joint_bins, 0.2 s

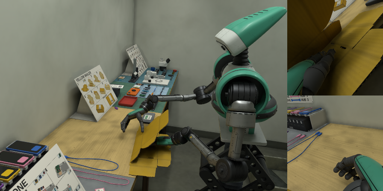R joints 30 35 -40 93 67 -42 24, 515 -44 864, -13 65 -75, 97 23 3, 86, tips 22 -9 123, 21 93 126, 4 92 125, -12 92 122, -27 92 108. L joints 1 19 -55 111 -33 -58 56, 357 -23 762, 26 -5 -96, -94 20 -27, 30, tips 55 -104 74, 27 -143 97, 4 -154 101, -17 -144 98, -40 -123 85. Torso joints 298. Base. Camera 205 1251 1540, 18 -92 -33, -97 -21 6

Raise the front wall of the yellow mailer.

132 115 140 93 185 123 72 199 126 131 128 128 128 128 128 128 128 128 128 128 128 128 128 128 128 128 128 128 128 128 38 128 128 128 128 127 127 128 128 128 127 128 128 128 128 128 128 128 128 128
